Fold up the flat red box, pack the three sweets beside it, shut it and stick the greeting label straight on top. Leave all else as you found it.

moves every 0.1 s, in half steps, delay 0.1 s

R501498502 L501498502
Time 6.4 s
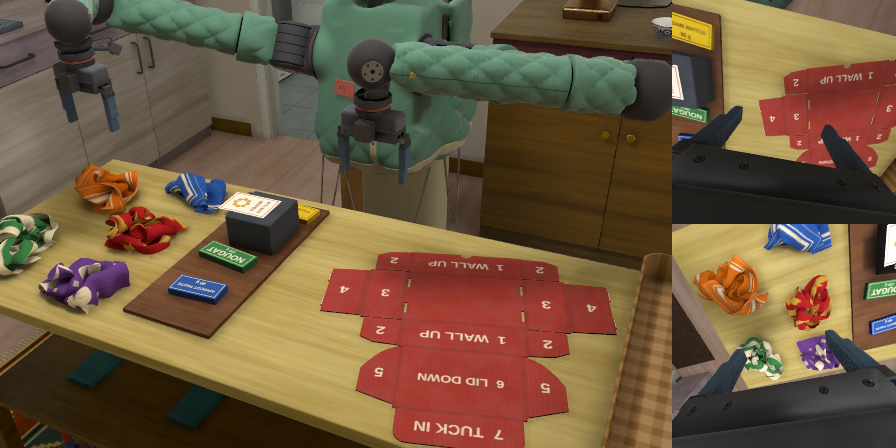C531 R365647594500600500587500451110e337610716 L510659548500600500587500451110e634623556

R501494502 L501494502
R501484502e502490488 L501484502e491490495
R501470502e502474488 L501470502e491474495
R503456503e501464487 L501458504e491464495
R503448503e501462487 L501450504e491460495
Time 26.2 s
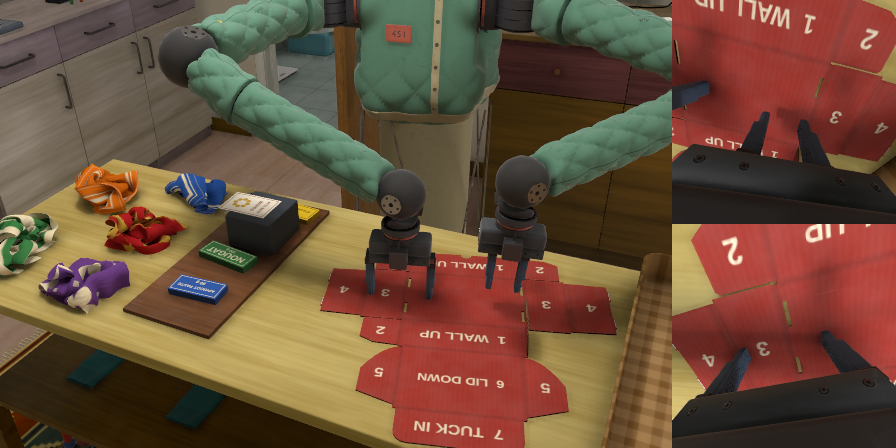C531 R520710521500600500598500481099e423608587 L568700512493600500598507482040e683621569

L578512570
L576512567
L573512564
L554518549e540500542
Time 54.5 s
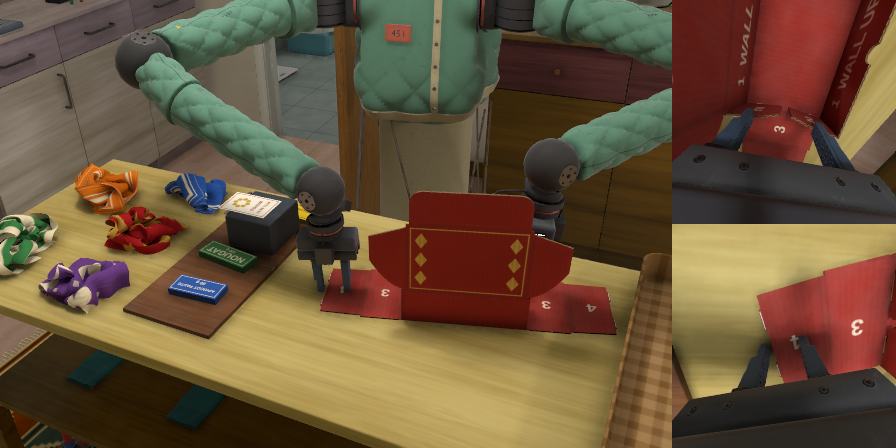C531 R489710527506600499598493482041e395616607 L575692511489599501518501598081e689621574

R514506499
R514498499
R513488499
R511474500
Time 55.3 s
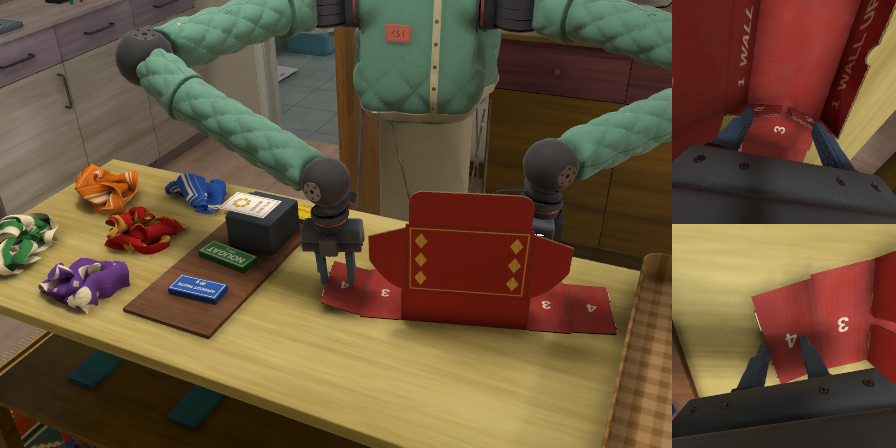C531 R491704527506600499598494482042e396613606 L575692511490599501518501598081e689621574

R549462493
R564472492
R559484492
R501498502
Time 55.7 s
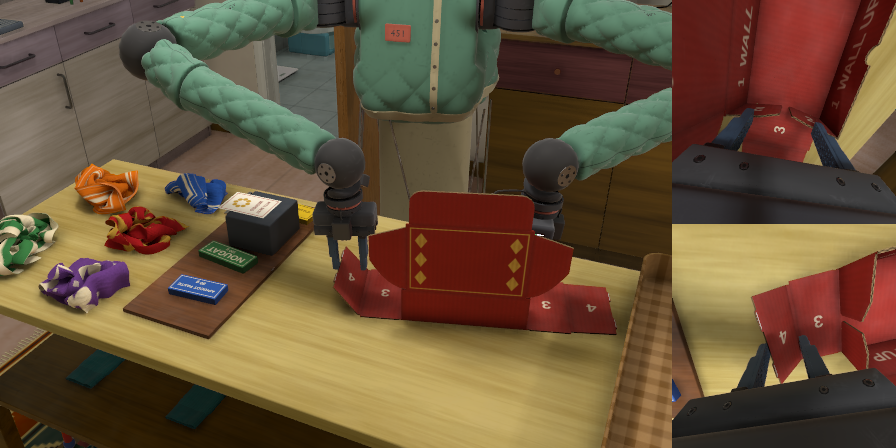C531 R499694525505600499598495481042e401609602 L575692511490599501518501598081e689621574

R441514513
R427548516e455530537
R449572512e478538520
R481556506
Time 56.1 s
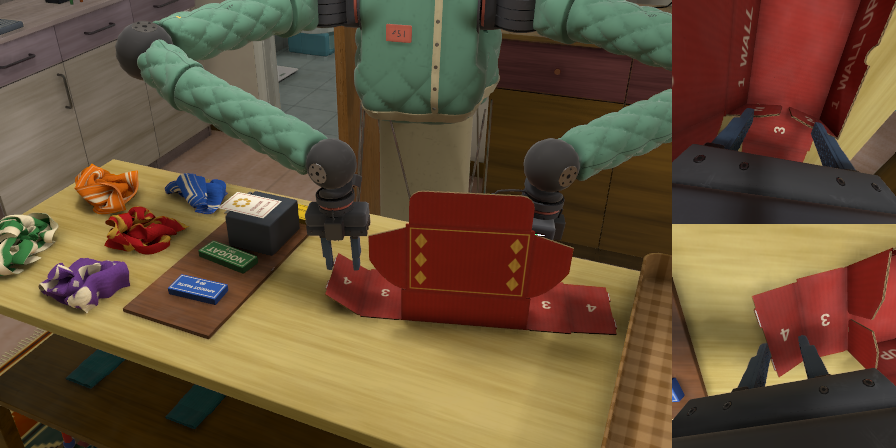C531 R492698526506600499598494482041e396611606 L575692511489599501518501598081e689621574

R496520501
hold
hold
hold
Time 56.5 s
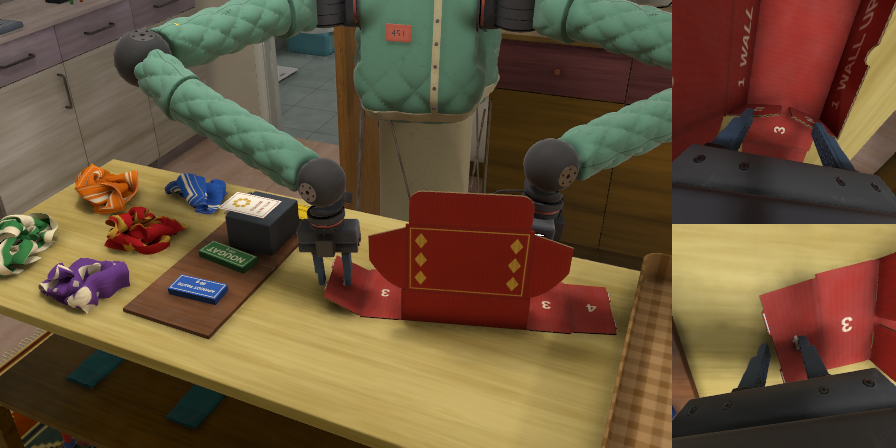C531 R490705527507600499598493482041e395615607 L575692511489599501518501598081e689620574

hold
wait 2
R523484497
R545470493499500503460
R561460491499500509500
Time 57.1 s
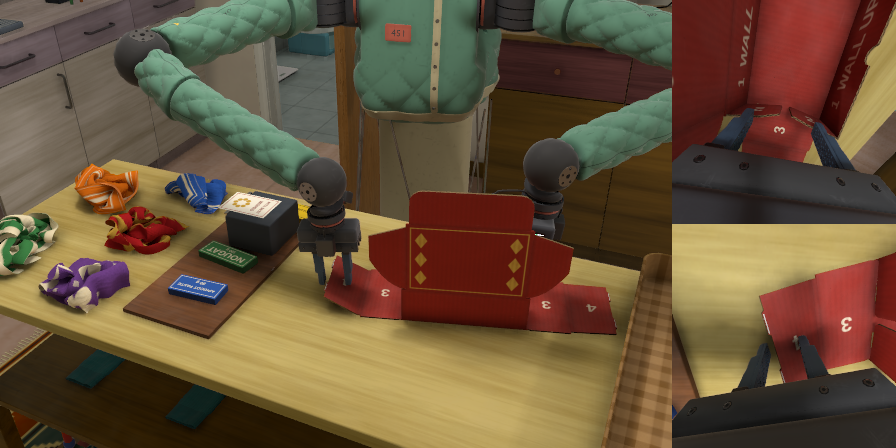C531 R491704527507600499598493482041e395614607 L575692511489599501518501598081e689620574

R566462489501500513500
R559492492
R525508497501500504500
hold
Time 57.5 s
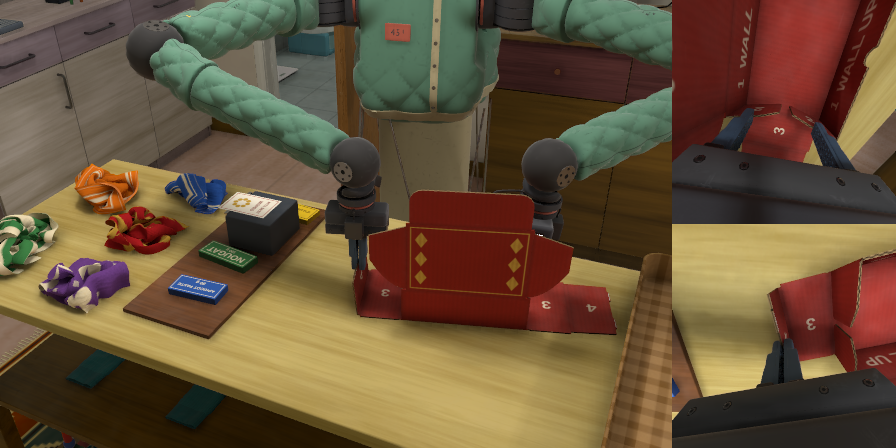C531 R502695525500600499598500482002e405609599 L575692511489599501518501598081e688621574

hold
hold
hold
R502494499
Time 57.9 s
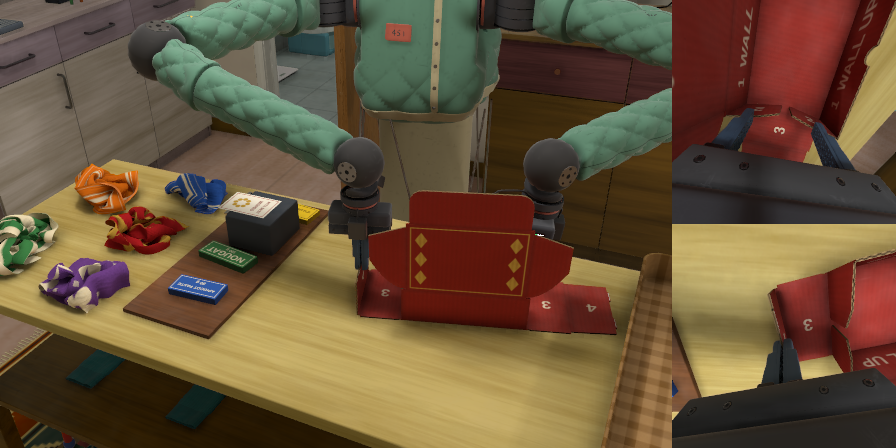C531 R502695525500600499598500482002e405609599 L575692511489599501518501598081e689621574

R508472499e509484494
R520448496e517474489
R533436496e519472488
R546436492
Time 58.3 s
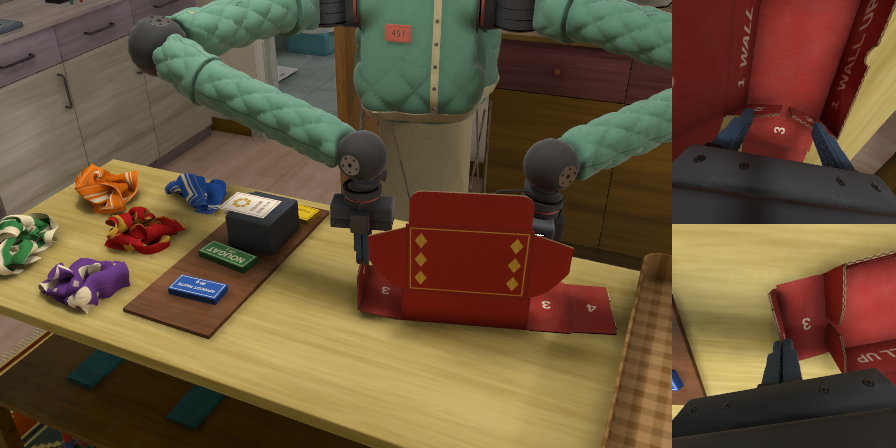C531 R503690525498600500598502482002e406605598 L575692511489599501518501598081e689621574

R556448490
R565462489
R566476489
R558492490
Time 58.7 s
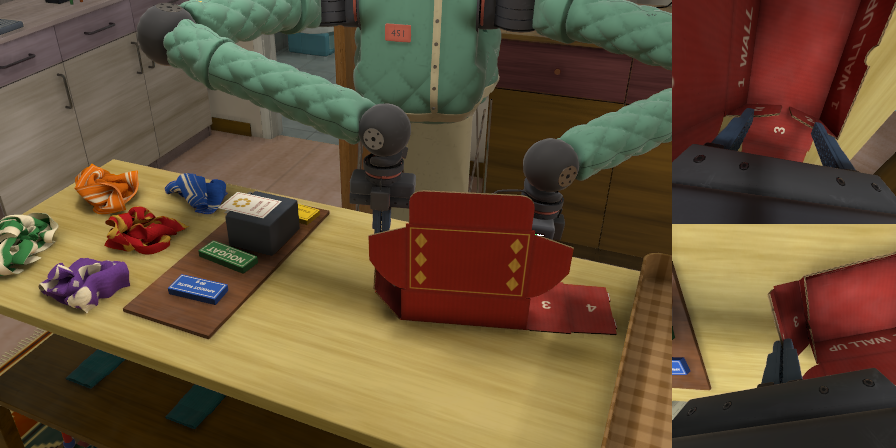C531 R513678523496600500598504482002e414599593 L575692511489599501518501598081e689621574

R543504494499500492528
R506508500497500488500
R470508506495500483540
R434494511496500478527e420524549
